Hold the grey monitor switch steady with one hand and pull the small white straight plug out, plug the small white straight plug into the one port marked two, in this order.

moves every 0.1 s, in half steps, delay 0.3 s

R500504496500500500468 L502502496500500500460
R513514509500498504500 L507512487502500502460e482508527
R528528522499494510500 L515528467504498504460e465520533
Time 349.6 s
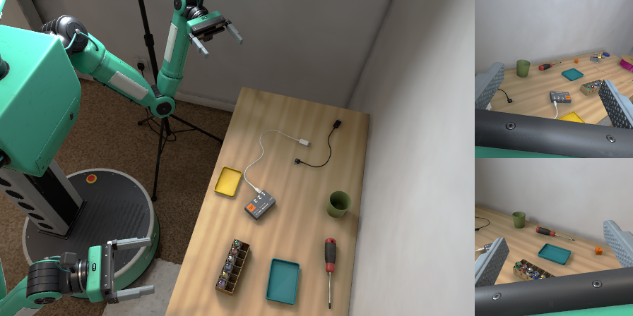C558 R459720315598507520521475406110e347788293 L495711473555507417417497445110e437790484

R543542537497490518500 L522548446508498505460e461526513
R556554552494488524500 L528562428510498507471
R564560559494486528500 L530568420509498509500
R565562563496484528500 L530572420511498509500e465522461
R565562565496484528500 L530572420511496509500e470518452
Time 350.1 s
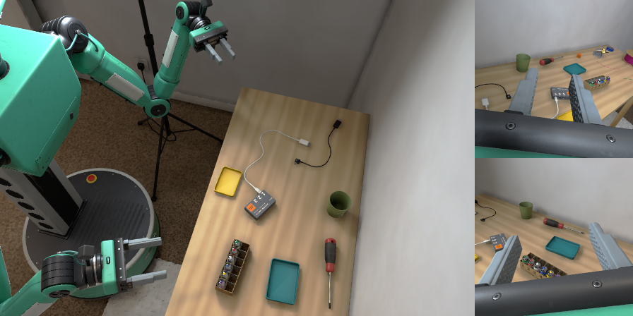C558 R468728324595519526530476408078e355787291 L499720463556512418417497444029e431794485

R563562563494486528500 L530572420513496509500e471516460
R563562565494486528500 L530574418515496511500e474514474
R563562565494486528500 L530574420515496513500
R561562563496486526500 L530572422517496513500
R563562563496486524500e587490547 L530574422519496514500
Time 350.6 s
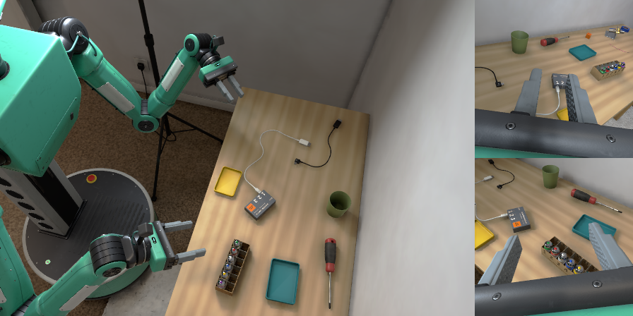C558 R485745342582544536547481414078e376783293 L507739441556527422420497441029e423799471

R563560563496486524500e584490553 L528574422521494516500
R563560565496488524500e582486554 L528574422523494518500
R561558563496490522500e576482554 L528572424525494520500
R563558563494488520500e574482558 L528574424528492522500e513488463
R563558561497488518500 L525570430529492520500e515484459
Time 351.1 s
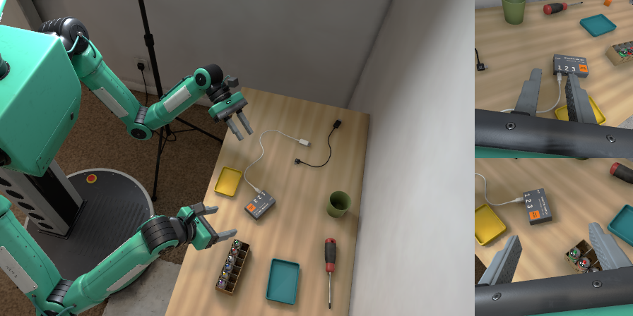C558 R502761359565562543561490421078e397780304 L515758421555548431423497437029e422799464

R560556557497490518500 L521564437527492520500e515484461
R550548550497494516500 L516552447525494518500e510482453
R539538539497496510500 L513540459519496514500e505484458
R524524522500496506500 L506524474511498509500
R510510507 L503510488
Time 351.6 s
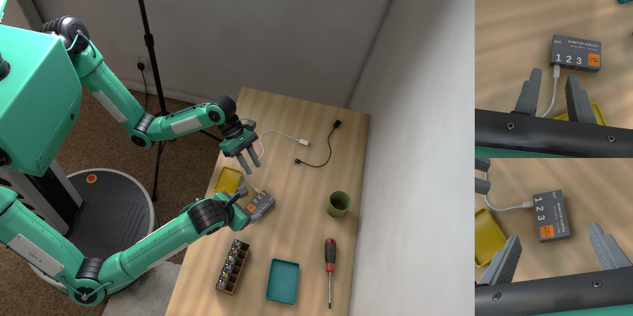C558 R517775376549574546569499428078e414775318 L522775403547572450428499431029e427793450

R502504500
hold
L502504498
hold
R504506496 L502506498
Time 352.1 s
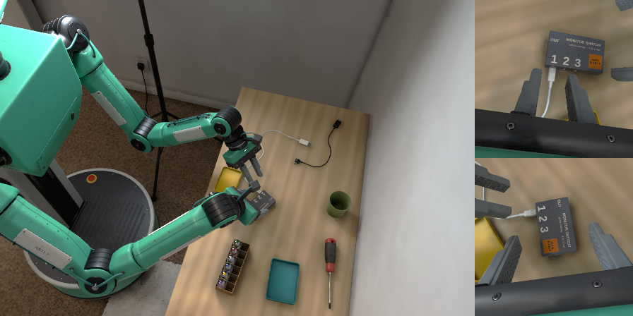C558 R520778379547575546570500429078e417773321 L522778400545576454428500430029e428791446

R504508496 L504508496
R504508496 L504508496
L504506496
hold
hold
hold
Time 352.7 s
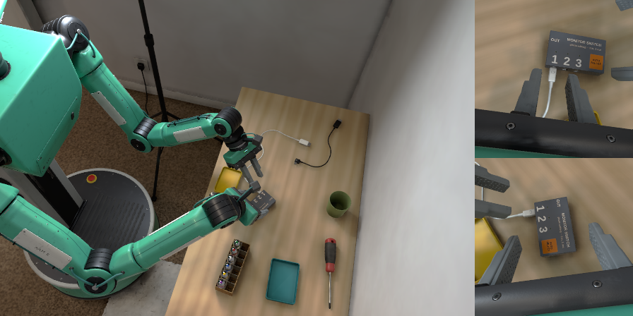C558 R521779379547575546570500429078e417773321 L523778400545576454428500430029e428792447

R504528498 L507522490
R504552502 L511542485
R504566504 L511554483500498500500
R506566502 L511554485
R504558500500498500500 L507546490
R502546500 L504538494
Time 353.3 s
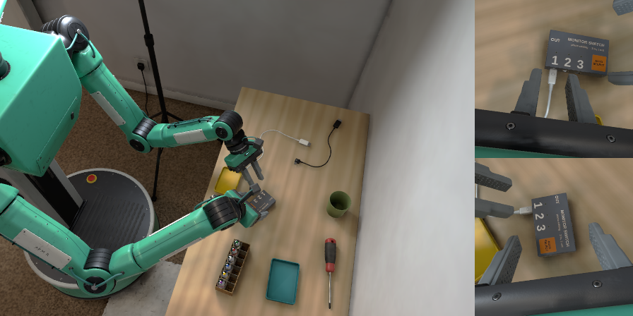C558 R521785379547575546570500429078e414776322 L524784398545577454429500430029e426793446

R502524498 L502522496
hold
hold
hold
L502504498
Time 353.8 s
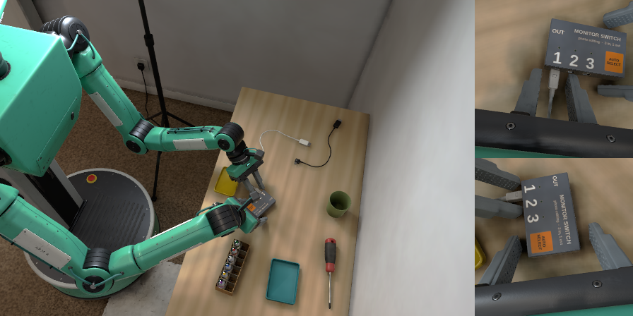C558 R521796380546575546571500429078e413778323 L525793397546576454429500430029e423794446

hold
R500504498
L500502496
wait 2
L502504498
R502504498500500500460 L502504498502500502472e499506518
R502504498500500500460
R502504498500500500460 L502504498500500500500
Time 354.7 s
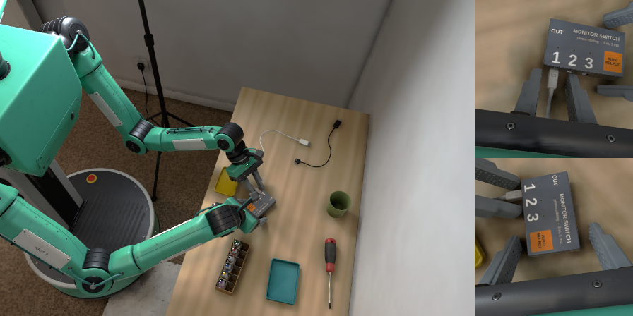C558 R521796380546575546571500429078e412778322 L525792396546576454429500430029e423794446

R502504496500500500460
R502504496500500500490
R502504498500500500490
R502504498500500500490
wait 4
R502504496500502500500 L500504500
R504504494500504500500 L498504502
R506504494500506500500 L498504504
R507504492500508500500e503506514 L496504504502500502500
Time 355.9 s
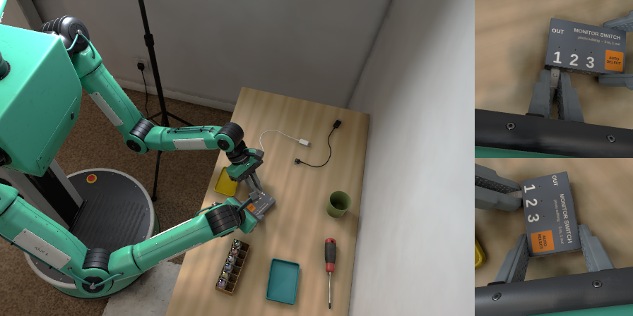C558 R521796380547575546571500429055e412778322 L525792397545577454429500430010e424794447

R509504489 L494504506
R511504487498510500500 L492504505
R511504487498512500500 L492504505
R506506494500508500500 L496504504502500502500
R502506496500504500500
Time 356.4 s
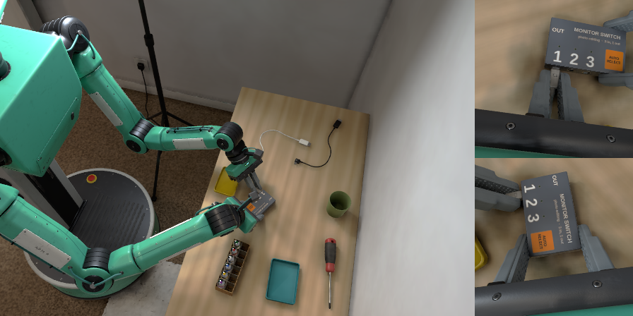C558 R521796380547575546570500429055e412779323 L524792397545577455429500429010e423795447

L502504498
hold
hold
R502504500500496500500 L494504494
R500504502500492500500 L487504489498498500500
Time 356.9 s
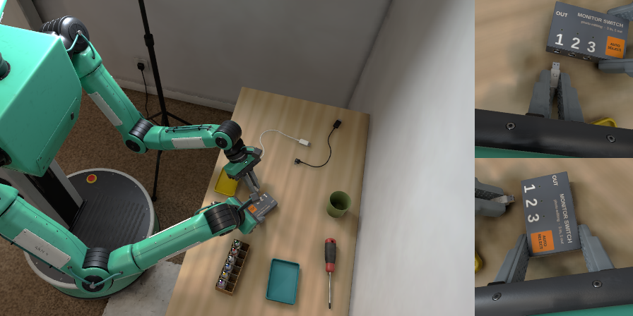C558 R522796379550575543566500425055e412779323 L523792399545578455429500429010e423795448

R496504504500490500500 L483504485
R496504504500492500500 L485502487500498498500
L495502490
L503504490
hold
hold
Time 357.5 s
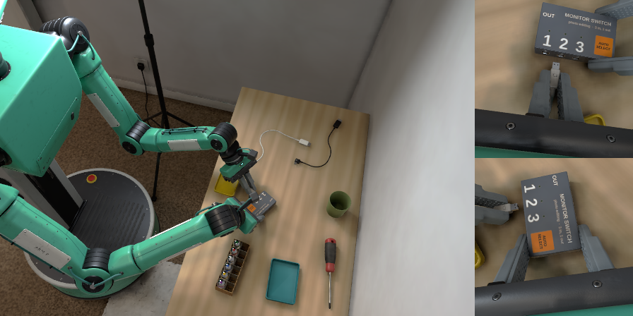C558 R521796380547575546570499429055e412779323 L519792396546577455430500428010e419796446

L502504496
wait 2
L502504498
L504504496
L506504494
L507504492500502500500
L507504492
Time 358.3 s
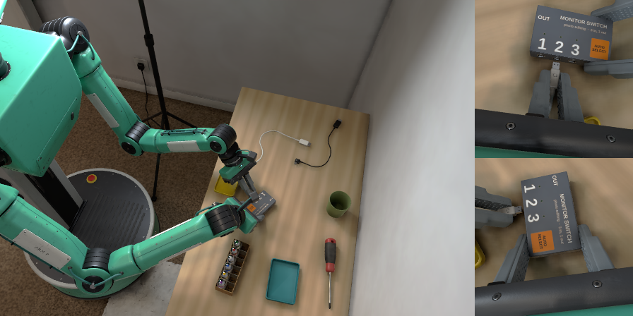C558 R521796380547575546570500429055e412779323 L520792395546577455430500428010e420796446

R500504498500498500500
L507504492
R500504500502496502500 L509504491
R498504502 L511504489498500500500
R496504504502494502500 L513504489
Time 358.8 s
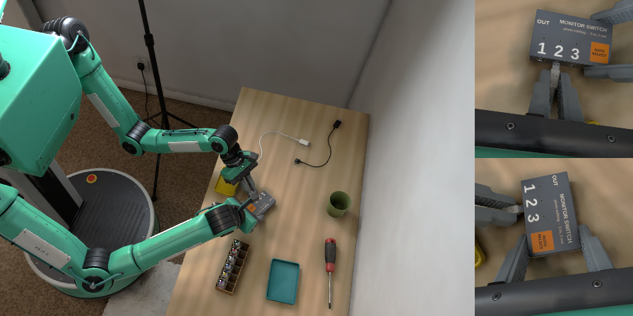C558 R521796380547575546570499429055e412779323 L521792394546577455430500429010e421795445

R494504506502492502500 L513504487
R493504508502490502500 L515504485
L515504485498498496500
R491504509502490502500 L513504487
hold
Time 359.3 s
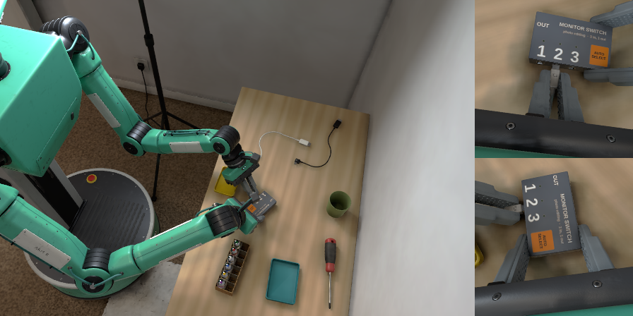C558 R521796379547575546570499429055e413779323 L522792393545577454429499429010e422794444

R491506509502492502500 L509504493
R493506508502494502500 L504504496500498500500
R498506506502498502500 L500504500
R500506502502502502500 L498504504500500500500
R502504498 L496504504
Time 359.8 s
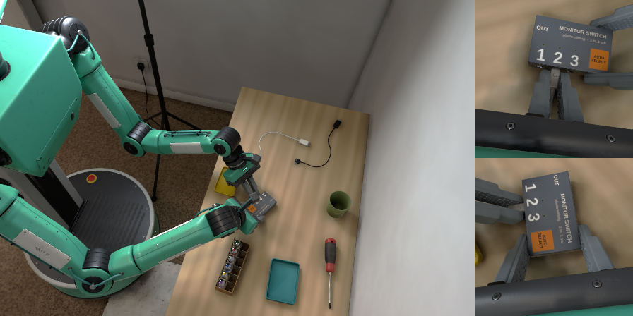C558 R521796379547575546571499429055e412779322 L523792392546576454429500429010e422794444

R504504496500504500500
hold
L498504500502500502500
R507504492500502500500
hold
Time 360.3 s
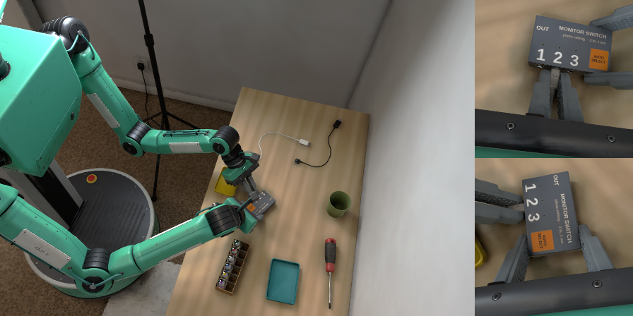C558 R521796380547575546571500429055e412779323 L522792393546576454430500429010e421795444

hold
R506504494500504500523 L500504500500500502519
hold
L500504498502500500500
hold
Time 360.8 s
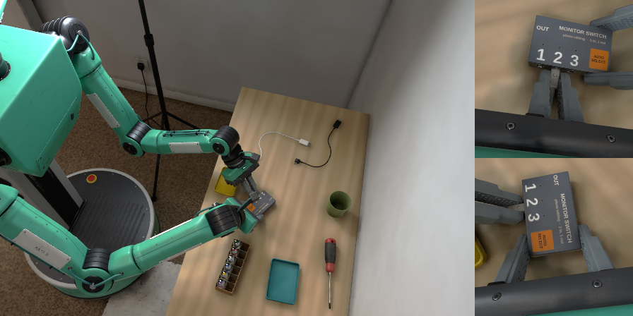C558 R521796380546575547571500430055e413779323 L522792393546577455430500429013e421795444

R498494496 L500492500e499506516
R495476492 L496472504e505502514
R489454485 L491452509e507500511
R484440479 L485440515e508498507
R478432474 L481432519e512496507
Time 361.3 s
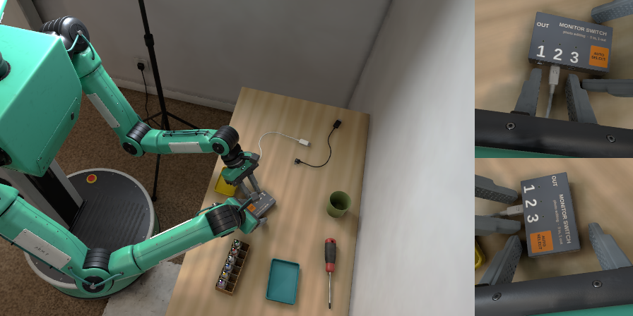C558 R521794379547575546570500428078e413778322 L521791394546577455430500429029e422794445

R474428472 L476426520e515494507
R476436474 L478436520
R484452479 L485452517
R491474487e510492503 L493472510
R498490494 L498490502
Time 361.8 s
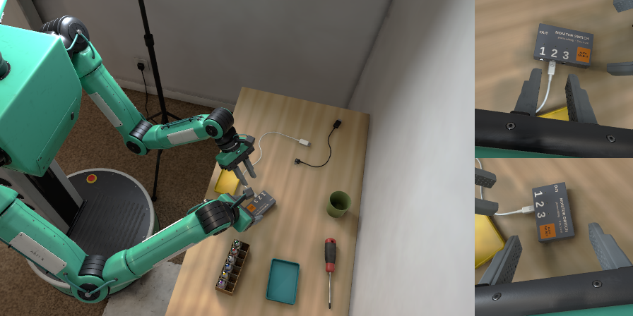C558 R515776374547575546570500428078e412774314 L516772399546577455430500429029e426792444

hold
L502504496
hold
hold
hold
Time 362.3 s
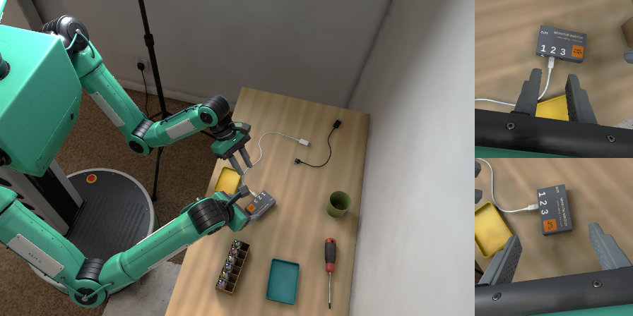C558 R513770372547575546570500428078e413773314 L514767402546577455430500429029e427791444

hold
hold
hold
hold
hold
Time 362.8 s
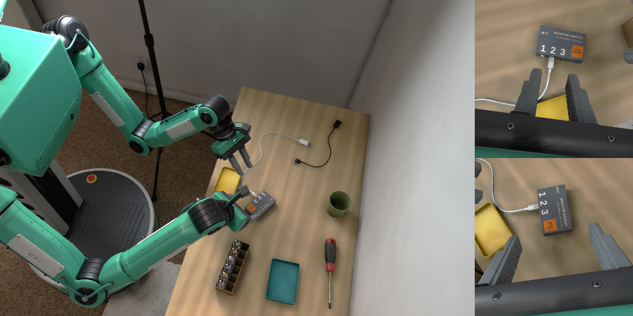C558 R513770372547575546570500428078e413773314 L514767402546577455430500429029e427791444

hold
hold
hold
hold
hold
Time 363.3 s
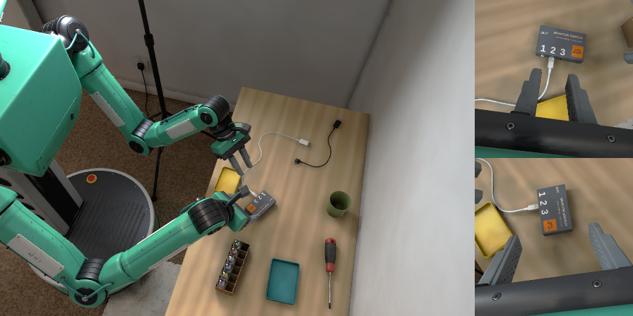C558 R513770372547575546570500428078e413773314 L514767402546577455430500429029e427791444

done
